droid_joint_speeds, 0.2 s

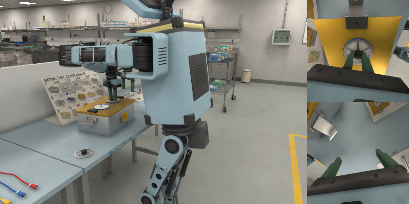R joints 109 46 -114 111 89 -71 -3, 421 -223 148, 1 0 -100, 92 -39 1, 104. L joints 99 17 -102 108 85 -78 -6, 361 17 145, 0 -2 -100, -99 13 0, 23. Torso joints 507. Base. Camera -481 1047 510, 46 -84 -28, -88 -48 1

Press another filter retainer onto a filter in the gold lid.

[0.00, 0.00, 0.00, 0.00, 0.00, 0.00, 0.00, 0.05, 0.00, 0.01, -0.01, 0.03, -0.03, 0.01, 0.03, 0.62, 0.001, 0.000, 0.000, 0.00]
